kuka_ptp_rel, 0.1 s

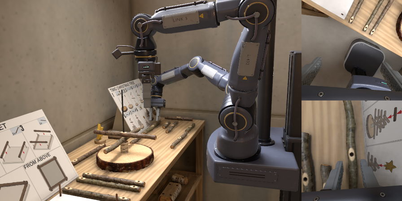R joints 41 62 17 40 -14 79 -117, 559 -484 57, 2 35 -93, 100 -6 0, 31. L joints -4 -7 -8 102 -21 83 18, 331 329 342, 0 0 -100, 34 -94 0, 110. Torso joints 537. Base. Camera 29 1238 535, 30 -93 -20, -95 -30 -2

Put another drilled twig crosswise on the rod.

R: PTP_REL {A1 0.26, A2 0.77, A3 -0.11, A4 0.05, A5 0.03, A6 -0.92, A7 0.16}
